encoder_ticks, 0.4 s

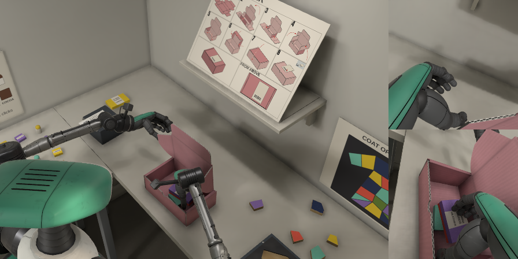R joints 58 18 -56 96 45 -74 10, 516 54 859, -1 -2 -100, 66 75 -3, 75, tips 15 2 124, 21 92 125, 4 91 125, -12 93 121, -28 94 107. L joints 55 59 -49 87 86 -27 50, 659 238 933, 27 -79 -54, -95 -32 -1, 50, tips 15 -14 125, 21 -79 125, 4 -79 126, -13 -80 122, -28 -82 109. Torso joints 224. Base. Camera -155 -522 1972, 58 45 -68, 62 -78 0
2709,2253,1415,3137,2561,1205,2165,75,15,2,124,21,92,125,4,91,125,-12,93,121,-28,94,107,2668,2715,1486,3043,3022,1745,2614,50,15,-14,125,21,-79,125,4,-79,126,-13,-80,122,-28,-82,109,224,0,0,2048

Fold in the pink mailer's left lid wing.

2711,2246,1408,3114,2566,1196,2161,79,15,2,125,22,92,125,3,98,127,-12,93,121,-28,94,107,2610,2788,1486,3192,2870,1782,2808,48,15,-16,124,21,-78,125,4,-78,126,-13,-79,122,-28,-81,109,223,0,0,2048
